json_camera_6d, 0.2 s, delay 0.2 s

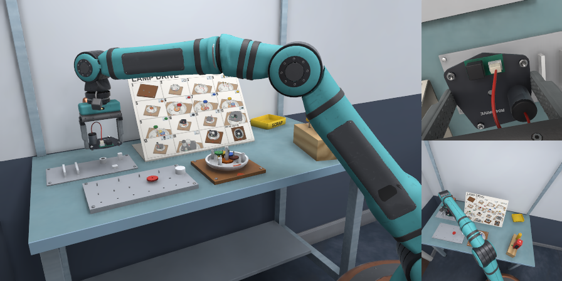R -322 4 1016, 2 95 32, -88 17 -44, 89. Base. Camera 410, -3 -95 -32
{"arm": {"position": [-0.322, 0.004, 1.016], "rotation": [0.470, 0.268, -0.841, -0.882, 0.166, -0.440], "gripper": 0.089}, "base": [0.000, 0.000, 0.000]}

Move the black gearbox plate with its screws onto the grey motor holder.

{"arm": {"position": [-0.398, 0.028, 1.007], "rotation": [0.470, 0.268, -0.841, -0.882, 0.164, -0.441], "gripper": 0.079}, "base": [0.000, 0.000, 0.000]}
